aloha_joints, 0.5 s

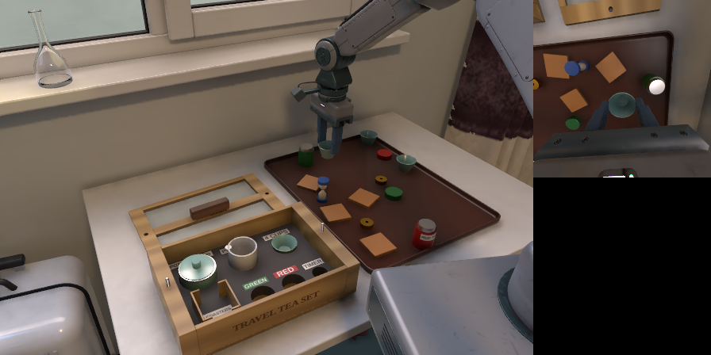R joints 0 54 25 81 -27 50 -77, 646 156 96, 1 0 -100, 94 33 1, 48. Torso joints 532. Base. Camera -236 413 594, 83 -10 -55, -12 -99 -1
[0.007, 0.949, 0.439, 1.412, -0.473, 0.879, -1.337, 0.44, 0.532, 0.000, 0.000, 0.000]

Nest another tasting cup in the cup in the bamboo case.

[-0.096, 0.758, 0.461, 1.774, -0.485, 0.724, -1.092, 0.35, 0.532, 0.000, 0.000, 0.000]
